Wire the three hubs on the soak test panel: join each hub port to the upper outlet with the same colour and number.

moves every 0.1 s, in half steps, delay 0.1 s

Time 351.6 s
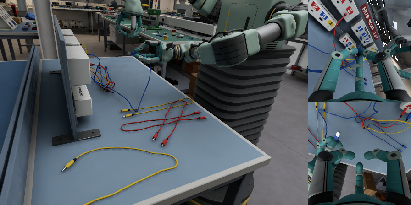C527 R476536471491600497471501596026t500479632i518510633m482510633e508470538 L487549453403504478495400502007t500510647i512494647m490494646e561528401

hold
hold
B501499500
B505492500
Lt501490495m512506494 B513480500
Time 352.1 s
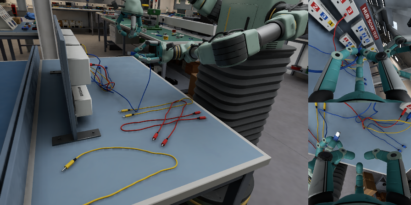C527 R476536471491600497471500596026t500479632i518510633m482510633e508469538 L487548453403504478496400502007t500510647i512494647m490494646e561528401

B520468500
B522465500
B517473499
R503498503500500500500 B508487499
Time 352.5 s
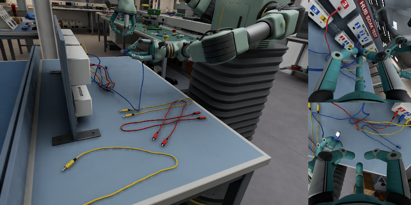C527 R466536477491600497471500596026t500479632i518510633m482510633e497470545 L477549460403504478495400502007t500509647i512493647m490493647e551528408

hold
L527488483501500503500
R520488489
Lt501490495m513506493
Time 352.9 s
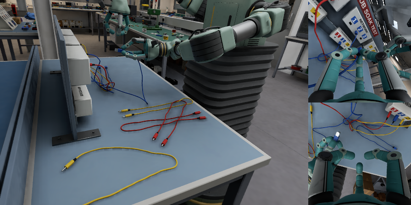C527 R463535480490599497471500596026t500479632i518510633m482510633e494469547 L474548462403504478496400502007t500509647i512493647m490493647e548528409

hold
hold
hold
hold
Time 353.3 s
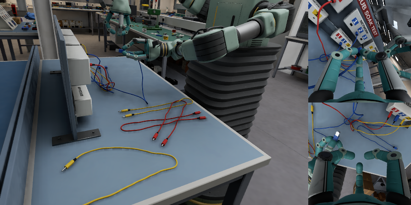C527 R462536480491600497472500596026t500479632i518510633m482510633e494470547 L473549462403504478495400502007t500509647i512493647m490493647e547528410

hold
hold
hold
hold
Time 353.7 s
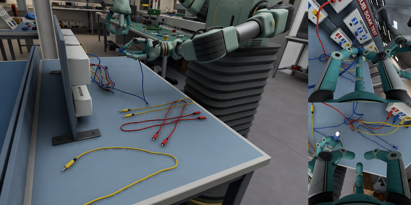C527 R463535480490600497471500596026t500479632i518510633m482510633e494469547 L474548462403504478496400502007t500509647i512493647m490493647e548528410

R501500518501498498500
R504502537501496498500 L502496501
R508504573502492494500 L501494494503494499500
R509506600503488493500 L495490487508486497500
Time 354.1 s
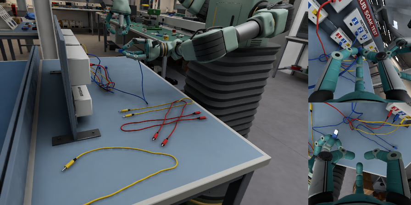C527 R463536482491600497470500596026t500479632i518510633m482510633e494469549 L473549462403504478495400502007t500509647i512493647m490493647e547528410

R510508620504486491500 L484488476517472492500
R507508621504486491500 L472486468522460490500t501490495i485509491m513505493
R507508605504488491500 L462490462522456490500
R506506583503490493500 L457494458519460491500
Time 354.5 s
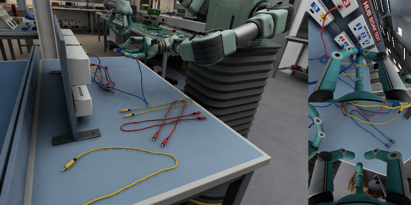C527 R464538501496600499463500593026t500479632i518510633m482510633e494470566 L470547458407510465492401493007t500509647i512493647m490493647e547532413

R506504557502494494500 L449502456513474495500
R505500535 L441508455e483466510
L436512457502496501500
R505498504 L435514463t501489494i483510490m515506492
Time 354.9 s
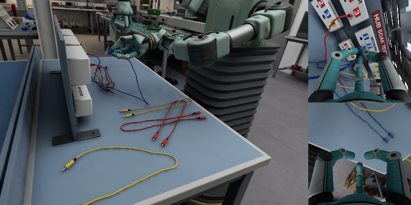C527 R464539513500600499459500591026t500479632i518510633m482510633e496471576 L461548451415518450490402482007t500509647i512493647m490493647e545533418

L443516471t501488493i482511489m517507490
L453512478t501486492i481511488m518508489
R504496502 L468508484t501487492m518509489
L481504489t501489494i482510489m515507491
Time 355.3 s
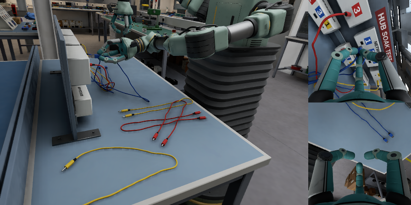C527 R464539514500600500459500591026t500479632i518510633m482510633e496471577 L450551445416517449490402482007t500508646i512493647m490492647e542528420

Lt501492496i484509491m512506494
Lt501492496
L503496499t501491495m512506493
Lt501491495
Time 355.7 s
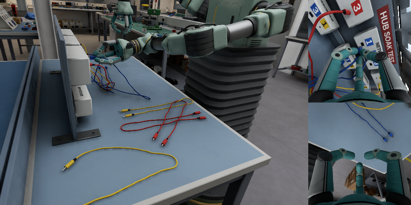C527 R464539514500600500459500591026t500479632i518510633m482510633e496471577 L447552444416517449490402483007t500509646i512493647m490493647e542527421

hold
hold
L496496494
L489494491
L481494488
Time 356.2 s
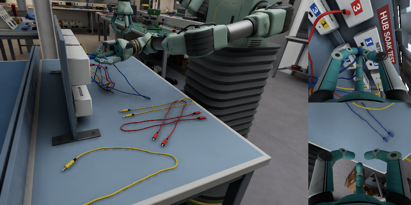C527 R464539514500600500459500591026t500479632i518510633m482510633e496471577 L447552443415517450490402482007t500509646i512493647m490493647e542527421

L481496488t501491495i484509490
L483498488t501491495
L487498490t501491495
L491496492501502498500i486508492m513509492
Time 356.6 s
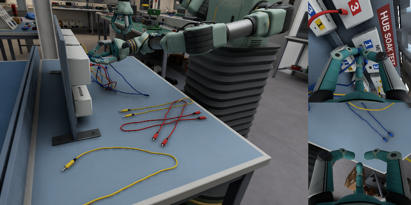C527 R464539514500600500459500591026t500479632i518510633m482510633e496471577 L443552441415517449490402483007t500509646i512493647m490493647e541525422

L493494491t500490495i485508492
L490494487503504497500t500489494i484509490m515510490
L490494487t500487493i482511489m517511489
L490496487502502496500m518511489
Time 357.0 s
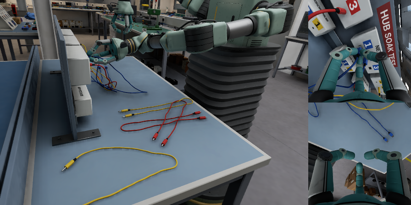C527 R465539514500600500459500591026t500479632i518510633m482510633e496471577 L442551441415519451489402482007t500509646i511493646m490493646e541524422

L492498488501500498500i482511489
hold
hold
hold
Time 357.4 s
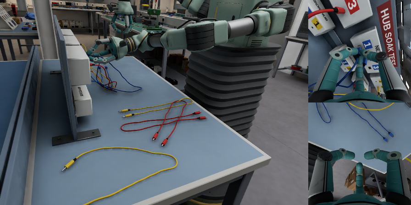C527 R465539514500600500459500591026t500479632i518510633m482510633e496471577 L442551441415520452487403481006t500508646i511494646m490494646e541523421

hold
L496500489
L497502492
L498502490
L498502488
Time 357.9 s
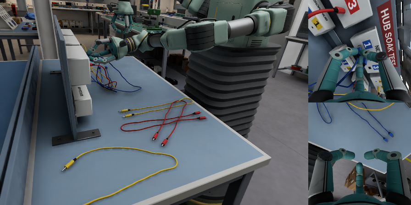C527 R465539514500600500459500591026t500479632i518510633m482510633e496471577 L442551441415520452487403481006t500509646i511494646m490494646e541523421

hold
L497498486
L497496488
L497494488e497486501
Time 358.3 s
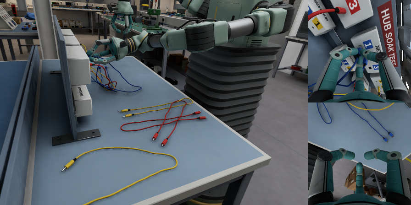C527 R465539514500600500459500591026t500479632i518510633m482510633e496471577 L442551441415520452487403481006t500509646i511494646m490494646e541523421

L495496491e495490507
L494496493
L492500492
L492500488
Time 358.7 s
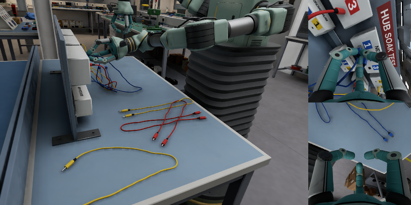C527 R465539514500600500459500591026t500479632i518510633m482510633e496471577 L442551441415520452487403481006t500509646i511494646m490494646e541522421

hold
hold
hold
L495500487511498505500
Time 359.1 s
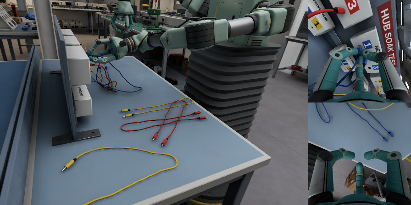C527 R465539514500600500459500591026t500479632i518510633m482510633e496471577 L442551441415520452487403481006t500508646i511494646m490494646e540522421

L495500487519498511500
L495500487518500510500
L492500488510500507500
hold
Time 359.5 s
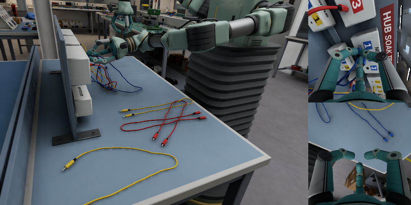C527 R465539514500600500459500591026t500479632i518510633m482510633e496471577 L442551441414521454491404473006t500508646i511494646m490494646e541523420

hold
hold
hold
L496500489487498494500
